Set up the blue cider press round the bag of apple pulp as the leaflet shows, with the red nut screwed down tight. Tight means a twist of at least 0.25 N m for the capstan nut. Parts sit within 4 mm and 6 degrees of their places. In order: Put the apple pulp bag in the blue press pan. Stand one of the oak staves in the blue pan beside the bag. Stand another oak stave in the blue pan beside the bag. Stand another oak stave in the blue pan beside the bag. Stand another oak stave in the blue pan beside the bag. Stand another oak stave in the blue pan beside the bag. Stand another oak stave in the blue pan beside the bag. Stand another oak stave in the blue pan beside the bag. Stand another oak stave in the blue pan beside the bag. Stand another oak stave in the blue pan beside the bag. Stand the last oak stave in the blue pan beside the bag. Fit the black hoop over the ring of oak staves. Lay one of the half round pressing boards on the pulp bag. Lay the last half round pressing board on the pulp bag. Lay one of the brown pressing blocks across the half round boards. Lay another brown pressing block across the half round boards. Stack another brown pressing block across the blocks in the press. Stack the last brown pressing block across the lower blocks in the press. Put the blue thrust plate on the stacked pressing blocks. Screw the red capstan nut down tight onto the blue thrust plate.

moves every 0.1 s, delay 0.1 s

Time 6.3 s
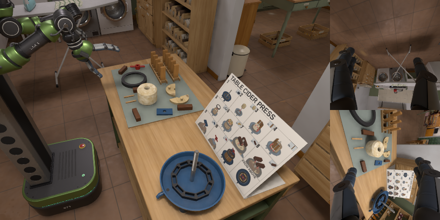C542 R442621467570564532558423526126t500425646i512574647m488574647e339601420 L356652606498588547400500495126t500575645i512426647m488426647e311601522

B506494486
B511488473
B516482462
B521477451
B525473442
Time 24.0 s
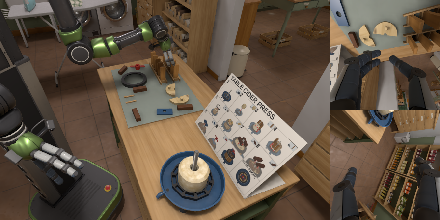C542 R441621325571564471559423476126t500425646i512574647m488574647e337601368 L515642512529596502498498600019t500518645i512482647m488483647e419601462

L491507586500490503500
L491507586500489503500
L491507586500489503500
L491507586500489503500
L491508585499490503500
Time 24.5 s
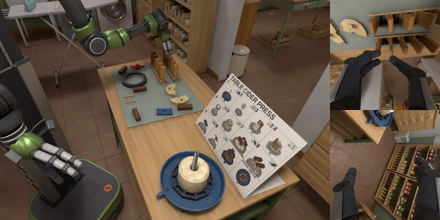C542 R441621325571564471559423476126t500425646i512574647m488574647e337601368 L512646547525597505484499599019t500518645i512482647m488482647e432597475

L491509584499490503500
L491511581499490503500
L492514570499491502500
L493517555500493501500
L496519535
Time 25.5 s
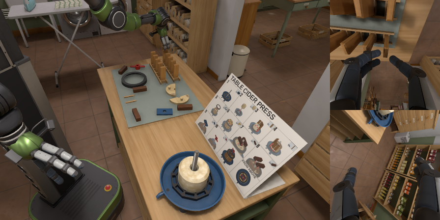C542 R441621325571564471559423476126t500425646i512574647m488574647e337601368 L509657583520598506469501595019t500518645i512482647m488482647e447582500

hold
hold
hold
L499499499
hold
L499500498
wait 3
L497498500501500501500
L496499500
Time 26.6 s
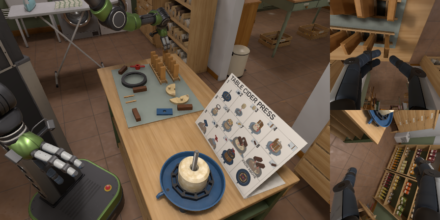C542 R441621326571564471559423476126t500425646i512574647m488574647e337601368 L509658582520598506469501595019t500518645i512482647m488482647e447583500

L496504500
L498511500
L498515500
L499515500
L498512499
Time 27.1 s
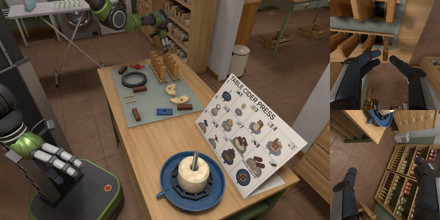C542 R441621326571564471559423476126t500425646i512574647m488574647e337601368 L509661582519598507469500595019t500518645i512482647m488482647e448582501

L498507500
hold
L499500500
hold
hold
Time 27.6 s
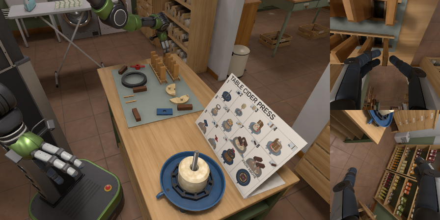C542 R441621325571564471559423476126t500425646i512574647m488574647e337601368 L508664583519598507469500595019t500518645i512482647m488482647e448581501

hold
Lt500496500i500505500m500505500
hold
Lt500496500i500505500m500505500
Lt500496500i500505500m500505500
Lt500496500i500505500m500505500
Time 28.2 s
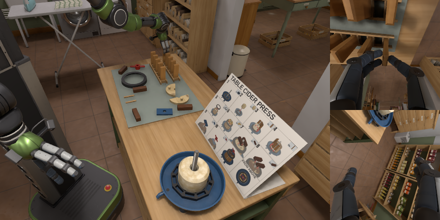C542 R441621326571564471559423476126t500425646i512574647m488574647e337601368 L509664583519598507469500595009t500514646i512488647m488488647e448581501

Lt500499500i500501500m500501500
Lt500488495i500509496m500510496
Lt500476486i500519490m500519490
Lt500468480i500526486m500526486
Lt500470481m500525486
hold
Lm500526486
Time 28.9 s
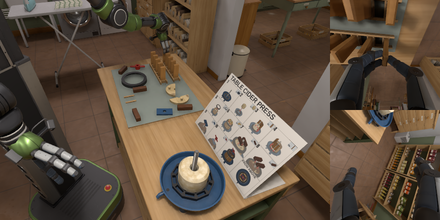C542 R441621325571564471559423476126t500425646i512574647m488574647e337601368 L509664582519598506469500595005t500512644i512489646m488489646e448581502

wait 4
L498498500
hold
hold
hold
L498487500
L498474499
L499456498
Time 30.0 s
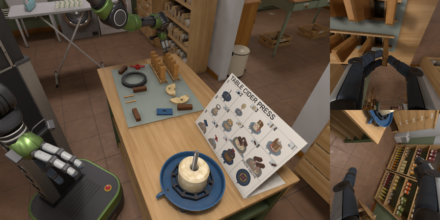C542 R441621326571564471559423476126t500425646i512574647m488574647e337601368 L508661583519598506469500595005t500512644i512489646m488489646e447582501

L499444494
L500437485500501500500
L502437474500502500500
L504445459500504500500
L506456445499505501500
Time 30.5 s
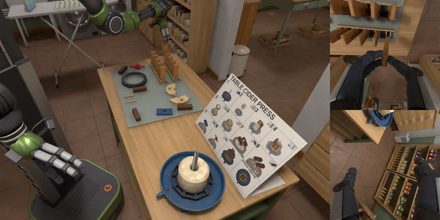C542 R441621326571564471559423476126t500425646i512574647m488574647e337601368 L509638576520598507470499596005t500511644i512489646m488489646e443588493

L508471431499506501500
L509483422499507501500
L510493416499507501500t500472483i500526486
L510498413499507501500
L510500412499507500500
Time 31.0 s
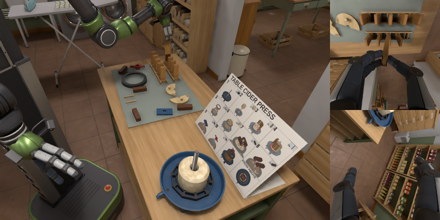C542 R441621325571564471559423476126t500425646i512574647m488574647e337601368 L513630545519598505479499598005t500511644i512489646m488489646e437595477

L510501413499507500500
L510502413499507500500
L511502413499507500500
L511502413499507500500
L511502413499507500500
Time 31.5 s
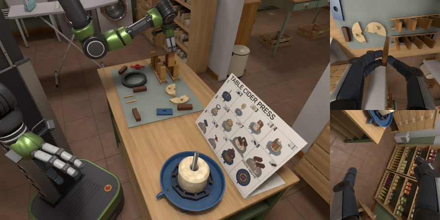C542 R441621325571564471559423476126t500425646i512574647m488574647e336601368 L517630510520598503489499599005t500511644i512489646m488489646e429599464

L511502413499507500500
L511502412499507500500
L511502413499506500500
L511502413499506500500
L511502413499506500500
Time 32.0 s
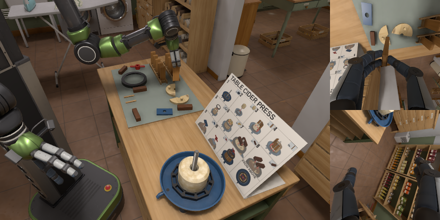C542 R441621325571564471559423476126t500425646i512574647m488574647e336601368 L521631475520598501498499600005t500511644i512489646m488489646e428600457

L512502413499507500500
L512502413498507500500
L511502413498507499500
L511502413498506499500
L511502413498506499500
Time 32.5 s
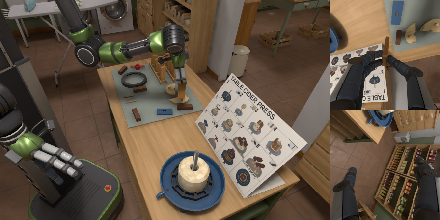C542 R441621325571564471559423476126t500425646i512574647m488574647e336601368 L526632440520598498507500600005t500511644i512489646m488489646e433598449

L511501413498507500500
L511501413497507500500
L511502414497507500500
L511502414497507500500
L511504415497507500500
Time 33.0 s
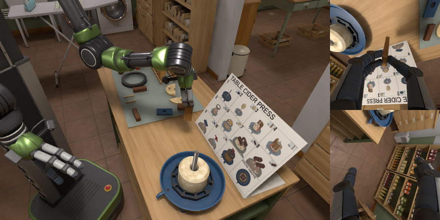C542 R441621325571564471559423476126t500425646i512574647m488574647e336601368 L530633404520598494516503599005t500511644i512489646m488489646e444592435

L510506417497507500500
L508510427497506500500t500473484i500527485m500526485
L507513440497505500500
L504519460498504500500
L502523477
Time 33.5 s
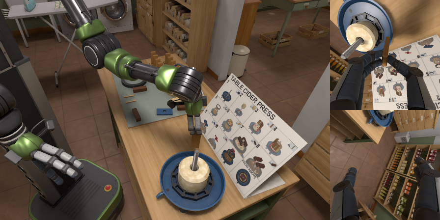C542 R441621325571564471559423476126t500425646i512574647m488574647e336601368 L533638375519598490524506597005t500511644i512489646m488489646e452582420

L500527491
L499527498
L499519500
L499510501
hold
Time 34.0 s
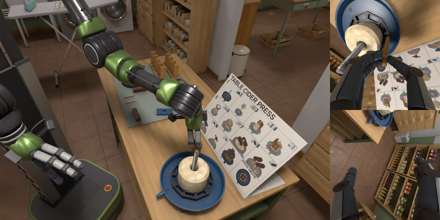C542 R441621325571564471559423476126t500425646i512574647m488574647e336601368 L534647373519598489525506597005t500511644i512489646m488489646e453581418

hold
hold
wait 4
L500500501
hold
hold
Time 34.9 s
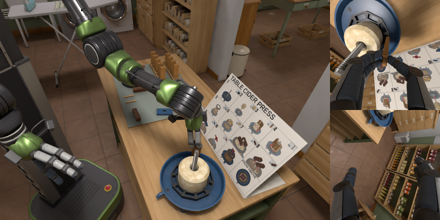C542 R441621325571564471559423476126t500425646i512574647m488574647e336601368 L534648373519598489525506597005t500511644i512489646m488489646e454581418

hold
L499502498499500501500
L499506495499501501500
L499512495499501501500
L499516497
L499517499
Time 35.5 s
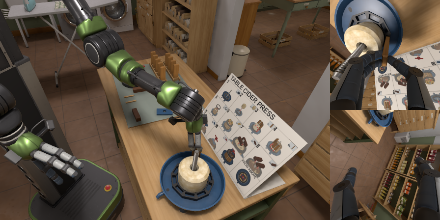C542 R441621325571564471559423476126t500425646i512574647m488574647e336601368 L534651371517598488526507596005t500511644i512489646m488489646e455579417

L499515500
L499510501
hold
hold
hold
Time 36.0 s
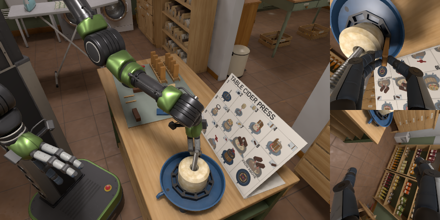C542 R441621325571564471559423476126t500425646i512574647m488574647e336600368 L534655371518598488526508596005t500511644i512489646m488489646e456578416

hold
L500501501499500500500t500479490i500521490m500521490
L500501502498500501500t500493497i500508497m500508497
Lt500501500i500499500m500499500
L499501503498500501500t500502500i500498500m500498500
L499500503498500501500t500503500i500497500m500497500
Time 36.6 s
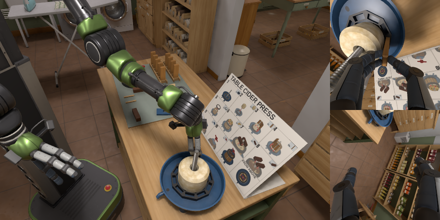C542 R441621325571564471559423476126t500425646i512574647m488574647e336601368 L534655371517598486526509596008t500513644i512488647m488488647e456578417

L499497504497501500500t500503500i500496500m500496500
L500487503t500513501i500487500m500487500
L499477504t500511501i500489500m500489500
L498470506
L496470513
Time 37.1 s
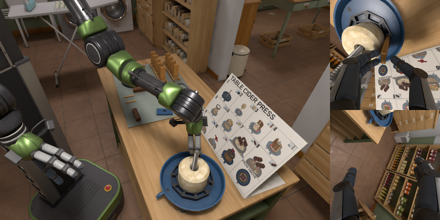C542 R441621325571564471559423476126t500425646i512574647m488574647e336601368 L534651372517597483526512596031t500525645i512477647m488477647e454581420

L493474527501500500500
L489481543
L485487560502501500500
L482492572502501500500
L480495579502501499500
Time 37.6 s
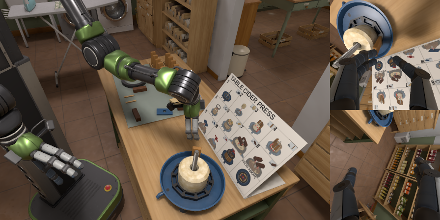C542 R441621325571564471559423476126t500425646i512574647m488574647e336601368 L531642387517597484527511596034t500526645i512475647m488475647e445591431

L479496581502500499500
L479497581503500499500
L480497581
L480498581
L480497581
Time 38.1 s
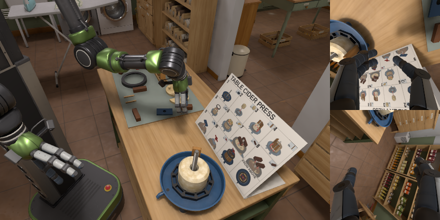C542 R441621325571564471559423476126t500425646i512574647m488574647e336601368 L524641420518598487528508596034t500526645i512475647m488475647e430599448

L479497581
L479497581501499500500
L479498580
L480499578
L482503570500499500500
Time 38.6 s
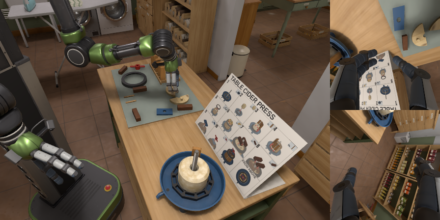C542 R441621325571564471559423476126t500425646i512574647m488574647e336601368 L517640449517598487527508596034t500526645i512475647m488475647e419602455

L485507560
L489513543500499500500
L492517527501499500500
L496514514
hold
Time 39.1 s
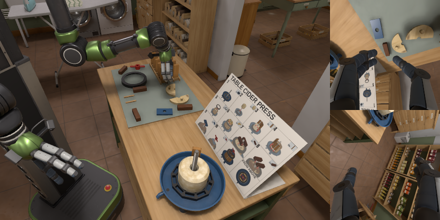C542 R441621325571564471559423476126t500425646i512574647m488574647e337601368 L512644473517598487526509596034t500526645i512475647m488475647e412602457

hold
hold
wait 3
L498499499
hold
hold
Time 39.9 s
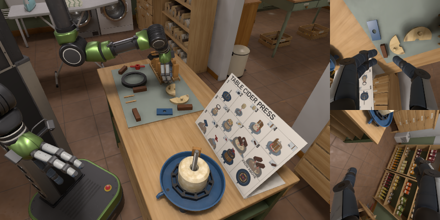C542 R441621325571564471559423476126t500425646i512574647m488574647e337601368 L512646474517598487526508596034t500526645i512475647m488475647e412602457

hold
L499500500
R499504500e500505500 L499504500e501505500
R499513500e500513500 L499513500e501513500
R499523500e500521500 L499522500e501521500
R499530500e498526501 L499530500e500526500
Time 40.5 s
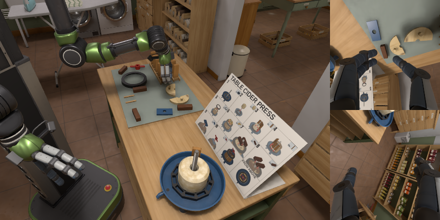C542 R441624325571564471559423476126t500425646i512574647m488574647e336604368 L512649474517598487526508596034t500526645i512475647m488475647e412605457

R499531500e498527501 L499531500e500528500
R498530500e499527501 L499530500e500528500
R498527500e500528500 L499527500e500528500
R498521501e502528499 L498521501e501528500
R499512501
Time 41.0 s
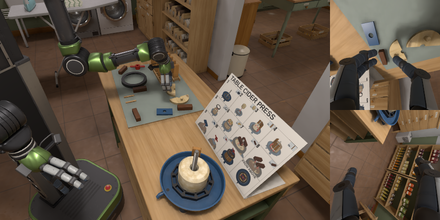C542 R441636325571564471559423476126t500425646i512574647m488574647e336615368 L512661474517598487526508596034t500526645i512475647m488475647e412617457

hold
hold
L499500500
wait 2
L499498501
L498491505500499500500
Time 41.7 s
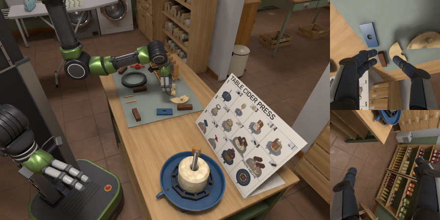C542 R441637325571564471559423476126t500425646i512574647m488574647e336617368 L512663474517598487526508596034t500526645i512475647m488475647e412619457

L496482513500498501500
L492479530501495502500
L487480548502492503500
L483485565502489503500
L481489576502488504500
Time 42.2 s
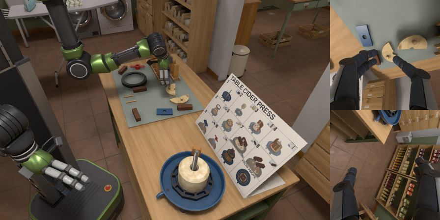C542 R441637325571564471559423476126t500425646i512574647m488574647e336617368 L509656487516598490518507598034t500526645i512475647m488475647e414619458

L479492581502487505500
L479493583503487505500
L479493583503487505500
L479493584503487505500
L478493584503487506500
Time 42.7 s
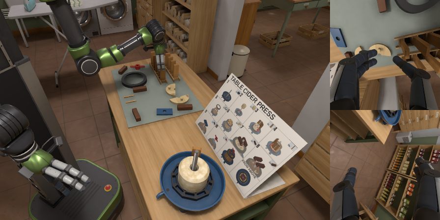C542 R441637326571564471559423476126t500425646i512574647m488574647e336617368 L501653520511599495500505600034t500526645i512475647m488475647e422618465

L478493584503487506500
L478493584503486506500
L478493584502486505500
L479493582502486505500
L480495578502487504500
